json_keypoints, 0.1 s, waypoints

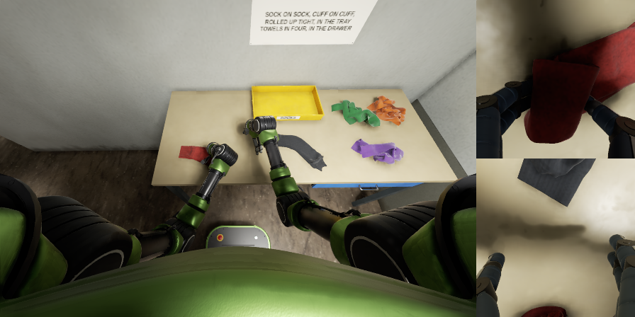R 604 -73 877, 0 0 -100, -86 -51 0, 126, tips 0 -75 145, 12 74 147, -12 74 147. L 513 124 845, 15 13 -98, 74 64 20, 50, tips 0 35 146, 12 -31 147, -12 -33 147. Base. Head 0 63. Camera 97 0 1674, 45 0 -89, 0 -100 0
{"right": {"points": [603.7, -72.9, 997.3, 666.5, -35.1, 877.4, 541.2, -110.1, 877.2], "thumb": [0.0, -74.9, 145.3], "index": [11.5, 74.3, 146.6], "middle": [-11.5, 74.1, 146.5]}, "left": {"points": [494.7, 107.8, 962.9, 538.4, 146.0, 852.3, 487.0, 101.3, 838.4], "thumb": [0.0, 35.0, 145.9], "index": [11.5, -30.7, 146.7], "middle": [-11.5, -32.8, 146.9]}, "base": [0.0, 0.0, 0.000], "head": [0.000, 1.100]}

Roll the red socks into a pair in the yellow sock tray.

{"right": {"points": [603.8, -71.9, 997.6, 666.6, -34.2, 877.7, 541.2, -109.2, 877.5], "thumb": [0.0, -75.1, 145.7], "index": [11.5, 74.2, 146.6], "middle": [-11.5, 74.2, 146.4]}, "left": {"points": [492.1, 106.5, 963.0, 533.8, 142.7, 851.8, 486.8, 101.8, 839.1], "thumb": [0.0, 31.3, 145.9], "index": [11.5, -27.1, 146.7], "middle": [-11.5, -29.1, 146.9]}, "base": [-0.2, 0.1, 0.000], "head": [0.001, 1.099]}
